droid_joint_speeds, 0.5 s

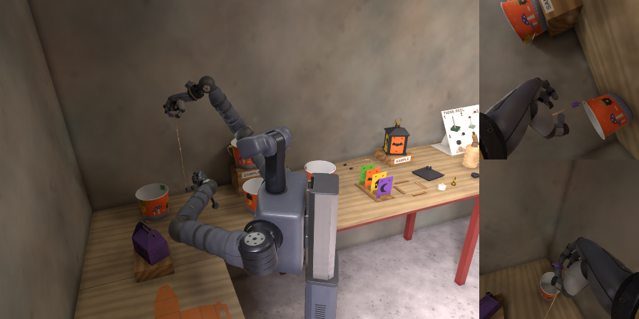R joints 111 51 -47 82 70 -96 46, 568 -330 593, 38 32 -87, 92 -28 29, 2, tips 19 34 106, 19 56 107, 6 45 62, -10 43 56, -22 41 51. L joints 82 -19 -92 74 13 -44 -2, 531 -348 236, 92 -19 -33, 20 98 0, 19, tips 17 -23 106, 17 -71 108, 6 -43 75, -10 -41 66, -22 -39 60. Torso joints 647. Base. Camera -122 1004 1063, 25 -87 -43, -97 -25 -7

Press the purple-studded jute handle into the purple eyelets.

[0.00, 0.00, 0.00, -0.04, -0.01, 0.01, -0.04, 1.00, 0.000, 0.000, 0.000, 0.000, 0.000, 0.000, 0.000, 0.000, 0.000, 0.000, 0.000, 0.000, 0.000, 0.000, 0.000, -0.09, -0.08, -0.04, -0.26, -0.10, 0.17, 0.00, 0.80, 0.000, 0.000, 0.000, 0.000, 0.000, 0.000, 0.000, 0.000, 0.000, 0.000, 0.000, 0.000, 0.000, 0.000, 0.000, 0.000, 0.000, 0.000, 0.000]
